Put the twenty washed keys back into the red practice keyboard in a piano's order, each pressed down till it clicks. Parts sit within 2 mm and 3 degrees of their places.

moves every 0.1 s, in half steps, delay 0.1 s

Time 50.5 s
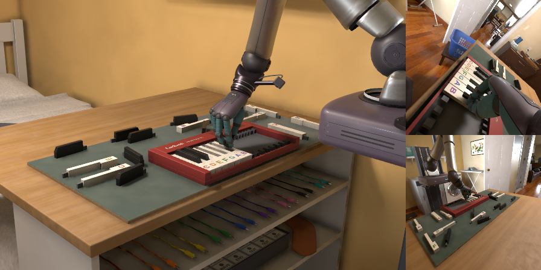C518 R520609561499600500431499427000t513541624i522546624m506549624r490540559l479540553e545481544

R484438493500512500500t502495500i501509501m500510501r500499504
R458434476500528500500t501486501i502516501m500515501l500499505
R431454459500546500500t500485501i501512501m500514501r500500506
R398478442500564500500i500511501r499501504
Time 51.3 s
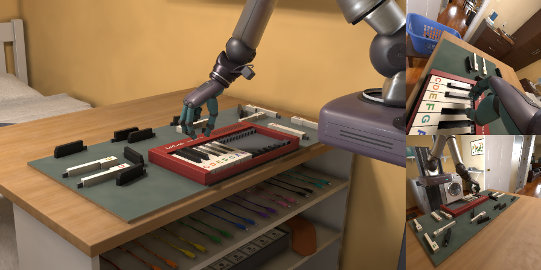C518 R497599551501600500405501468024t515527624i523566626m507566625r490540565l478539559e548471527

R352498416499596503500
R354498415498596501500
R355498414500594500500
R364500421501586502500e448568389
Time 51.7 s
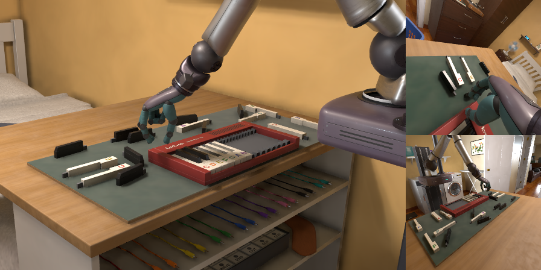C518 R472599537500600500403500523025t515527624i523567626m507566625r490540566l478539559e543474512

R382506428501576502500e449576407
R413516447501556502500
R443526464501538502500
R473532481501520502500
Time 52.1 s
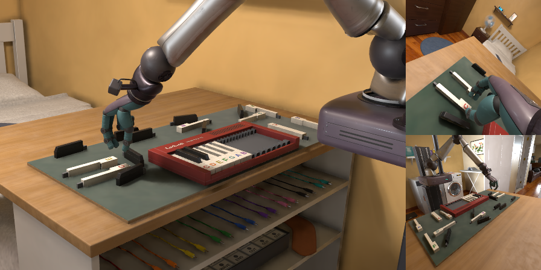C518 R451600526500600500423501564025t515527624i523567626m507566625r490540566l478539559e535485497

R489532490
R499524498
R500514500
hold
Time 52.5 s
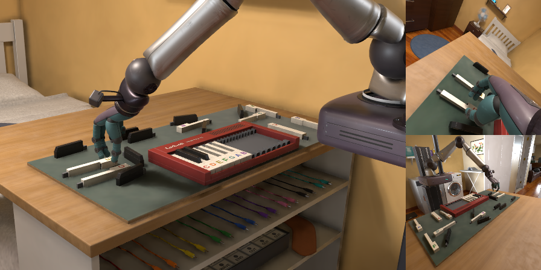C518 R447606523500600500429500570025t515527624i523567626m507566625r490540566l478539559e531492493

hold
R503500501
hold
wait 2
R498508492
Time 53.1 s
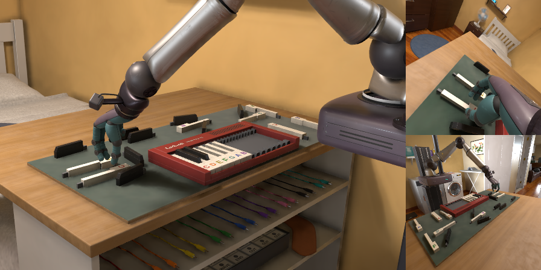C518 R447607523500600500429500570025t515527624i523567626m507566625r490540566l478539559e531493493

R492518486
R488530484
R490534487
R495532491
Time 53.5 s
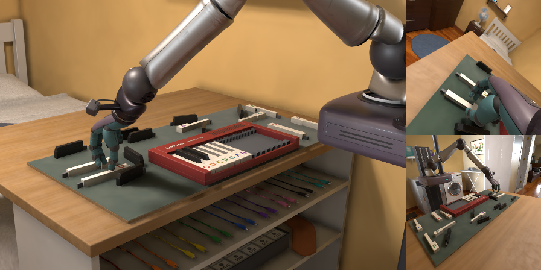C518 R445610521500600500429500570025t515527624i523567626m507566625r490540566l478539559e529495492

R500528496500500500500t500505500i500495500m500495500
R501520497
R502512499t500505500i500494500m500495500
Rt500505500i500494500m500495500
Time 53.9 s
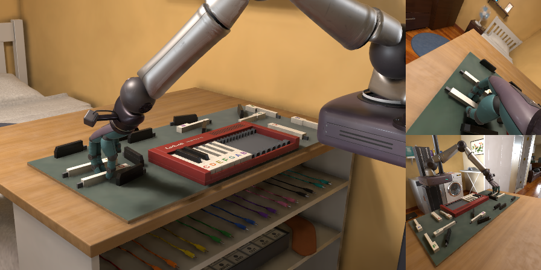C518 R445615520500600500429500570017t515531624i523562626m507562625r490540566l478539559e527500490

Rt500504500i500494500m500495500
Rt500504500i500494500m500495500
Rt500502499i500498499m500499499
Rt501508497i499497498m499498498r500500499l501500499
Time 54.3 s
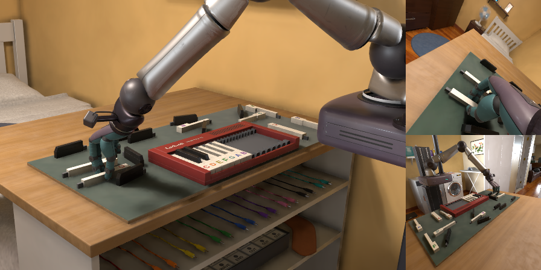C518 R444615520500600500429500570010t515533625i524558626m507558626r490540566l478539559e527500490

Rt501513495i499495497m499496497r500500497l501500497
Rt502514496i499494498m499495498
Rt501512497i499493498m500494498r500500497
Rr500500497l501500498
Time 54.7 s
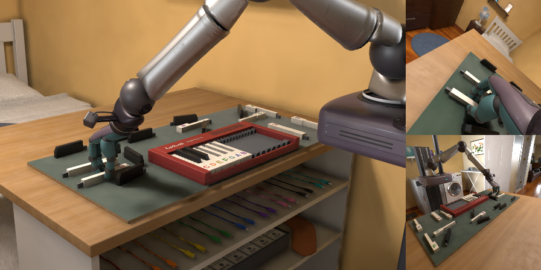C518 R445615520500600500429500570009t515535624i524558625m506559625r490540563l479539557e527500490

R503498501l501501498
R503492501r500500497l500501498
R503480501t502512496r500500497l500500498
R504454502500502500500
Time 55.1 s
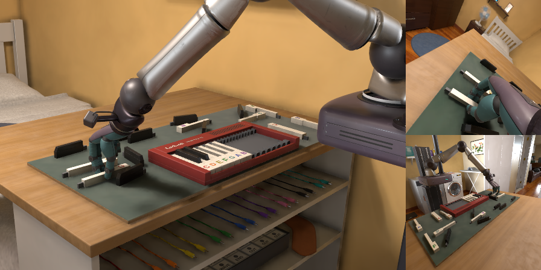C518 R445615520500600500429500570008t515534624i524558626m506558625r490540560l479540554e527500490

R507422503r500501497l500501498
R520410509500510500500
R543422521500522500500
R573450536500538500500r500501499l500501499
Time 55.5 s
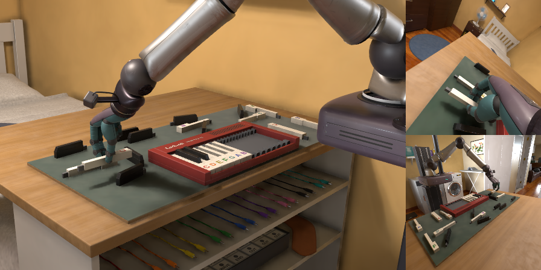C518 R446603521500600500431500572008t515535624i524558626m506558625r490541557l478541552e531493492

R603476552500556500500
R628490566500570500500e531470474
R643496575500580500500r499501499
R650496580500584500500
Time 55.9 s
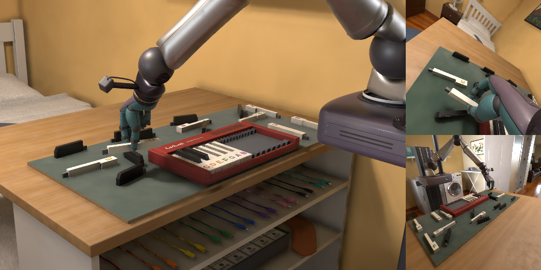C518 R463599530500600500458500591008t515535624i524558626m506558625r490542557l478542551e537485488

R654498583502586499500
R654498583502586499500
R656500582501588497500
R655500580499586498500
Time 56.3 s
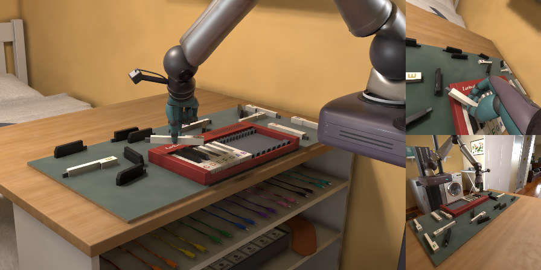C518 R488599544499600500506500600008t515535624i524558626m506558625r490542556l478542551e541481486

R652498579499584498500
R639498573500578500500e496488544
R621502563502568499500
R595508550502554499500
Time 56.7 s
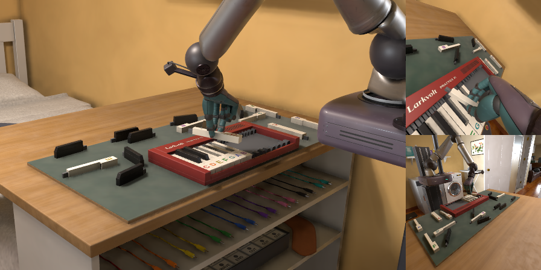C518 R512599557499600500551501586008t515535624i524558626m506558625r490542556l478542551e541479491

R570516535499538498500
R543524521499524498500
R522530510
R509528504
